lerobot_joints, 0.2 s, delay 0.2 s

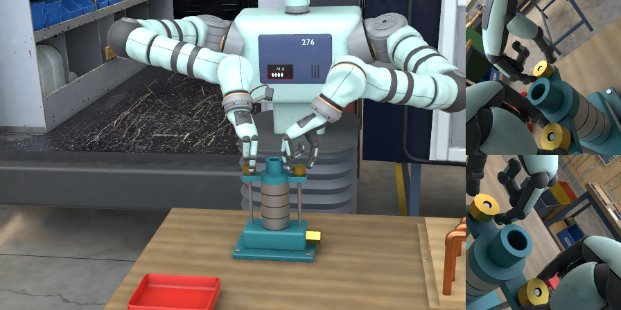R joints 94 50 -86 109 80 -72 91, 503 -53 191, -1 -1 -100, 95 32 -1, 16, tips 12 20 105, 13 60 105, 5 38 53. L joints 67 42 -48 94 107 -82 11, 505 52 193, 0 1 -100, -33 95 1, 16, tips 14 -20 104, 12 -60 105, 5 -38 53. Torso joints 301. Base. Camera 1831 192 673, -93 -19 -32, -19 98 -4
{"right_j1.pos": 94.1, "right_j2.pos": 50.2, "right_j3.pos": -86.1, "right_j4.pos": 109.2, "right_j5.pos": 79.8, "right_j6.pos": -71.9, "right_j7.pos": 91.5, "right_grip.pos": 20, "right_thumb_x.pos": 12.2, "right_thumb_y.pos": 20.2, "right_thumb_z.pos": 104.6, "right_index_x.pos": 12.7, "right_index_y.pos": 60.1, "right_index_z.pos": 105.4, "right_middle_x.pos": 5.0, "right_middle_y.pos": 37.5, "right_middle_z.pos": 53.0, "left_j1.pos": 67.1, "left_j2.pos": 42.3, "left_j3.pos": -47.6, "left_j4.pos": 94.2, "left_j5.pos": 106.5, "left_j6.pos": -82.4, "left_j7.pos": 10.5, "left_grip.pos": 20, "left_thumb_x.pos": 13.6, "left_thumb_y.pos": -20.3, "left_thumb_z.pos": 103.8, "left_index_x.pos": 12.4, "left_index_y.pos": -60.2, "left_index_z.pos": 105.3, "left_middle_x.pos": 5.3, "left_middle_y.pos": -37.7, "left_middle_z.pos": 52.6, "t1.pos": 301.2, "forward.pos": 0.0, "left.pos": 0.0, "turn_left.pos": 0.0}

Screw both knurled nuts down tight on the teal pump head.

{"right_j1.pos": 85.2, "right_j2.pos": 52.2, "right_j3.pos": -76.2, "right_j4.pos": 95.9, "right_j5.pos": 113.4, "right_j6.pos": -56.5, "right_j7.pos": 4.8, "right_grip.pos": 28, "right_thumb_x.pos": 12.8, "right_thumb_y.pos": 16.0, "right_thumb_z.pos": 104.6, "right_index_x.pos": 12.7, "right_index_y.pos": 64.1, "right_index_z.pos": 105.4, "right_middle_x.pos": 5.0, "right_middle_y.pos": 36.2, "right_middle_z.pos": 60.2, "left_j1.pos": 72.4, "left_j2.pos": 43.9, "left_j3.pos": -58.3, "left_j4.pos": 108.5, "left_j5.pos": 79.3, "left_j6.pos": -93.0, "left_j7.pos": 83.4, "left_grip.pos": 25, "left_thumb_x.pos": 13.5, "left_thumb_y.pos": -16.5, "left_thumb_z.pos": 104.8, "left_index_x.pos": 12.4, "left_index_y.pos": -62.6, "left_index_z.pos": 105.3, "left_middle_x.pos": 5.3, "left_middle_y.pos": -36.7, "left_middle_z.pos": 57.6, "t1.pos": 301.2, "forward.pos": 0.1, "left.pos": 0.0, "turn_left.pos": 0.0}
